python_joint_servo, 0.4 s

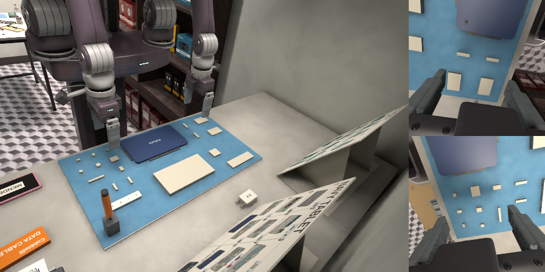R joints -4 12 38 111 1 18 -87, 365 -161 119, 0 0 -100, 100 -1 0, 94. L joints -5 4 51 102 -1 23 -84, 369 168 120, 0 0 -100, -100 1 0, 94. Torso joints 785. Base. Camera 932 -361 578, -55 58 -60, 64 75 14
right.servo_j([-0.066, 0.207, 0.666, 1.942, 0.022, 0.314, -1.517])
right.gripper.move(0.094)
left.servo_j([-0.095, 0.068, 0.886, 1.773, -0.019, 0.408, -1.469])
left.gripper.move(0.094)
torso.move(0.785)
base.move(0.000, 0.000, 0.000)

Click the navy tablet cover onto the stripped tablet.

finish()
